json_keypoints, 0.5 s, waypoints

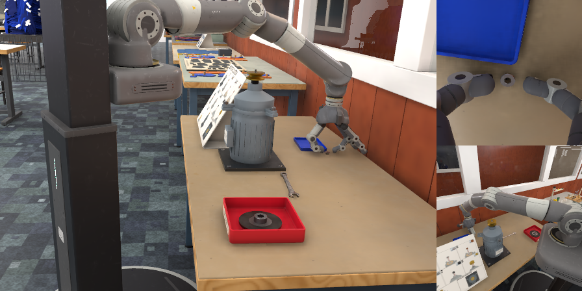R 779 -78 10, 0 0 -100, 89 -45 0, 32, tips 0 -29 158, 30 122 159, 0 26 160, -30 124 157. Base. Camera -400 -1036 488, 55 78 -31, 82 -57 4
{"arm": {"points": [779.3, -78.3, 130.0, 756.1, -66.3, 10.0, 802.6, -89.9, 10.0], "thumb": [0.0, -29.1, 157.8], "index": [30.3, 122.0, 159.4], "middle": [0.0, 26.4, 160.1], "ring": [-30.3, 124.3, 157.0]}, "base": [0.0, 0.0, 0.000]}

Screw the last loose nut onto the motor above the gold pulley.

{"arm": {"points": [778.7, -78.2, 129.7, 760.3, -68.6, 9.6, 797.8, -87.5, 9.7], "thumb": [0.0, -24.1, 157.8], "index": [30.3, 125.8, 155.6], "middle": [0.0, 21.4, 160.1], "ring": [-30.3, 124.7, 157.2]}, "base": [0.1, 0.0, 0.000]}
